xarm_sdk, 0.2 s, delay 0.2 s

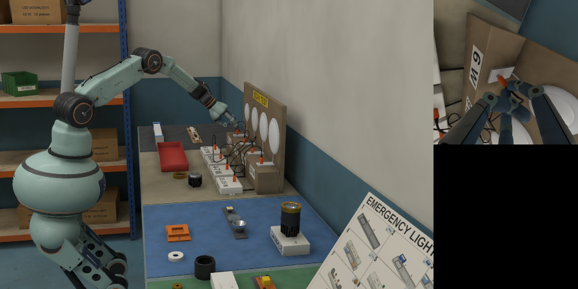R 665 341 135, 69 -17 -70, 68 -17 71, 17, tips 0 29 103, 7 7 146, -9 6 146. Base. Camera 160 -1806 673, 18 94 -27, 98 -19 0
arm.set_servo_cartesian([665.4, 341.0, 134.6, 134.8, -0.3, 76.2])
arm.set_gripper_position(102)
arm.move_thumb(0.0, 28.5, 102.8)
arm.move_index(7.4, 6.6, 146.3)
arm.move_middle(-9.3, 6.3, 146.2)
base.move(0.0, 0.0, 0.0)

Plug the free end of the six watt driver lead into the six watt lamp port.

arm.set_servo_cartesian([664.3, 341.1, 126.8, 134.8, -0.4, 76.1])
arm.set_gripper_position(21)
arm.move_index(-0.5, 5.4, 142.7)
arm.move_middle(-1.0, 4.9, 142.9)
base.move(0.0, -0.1, 0.0)
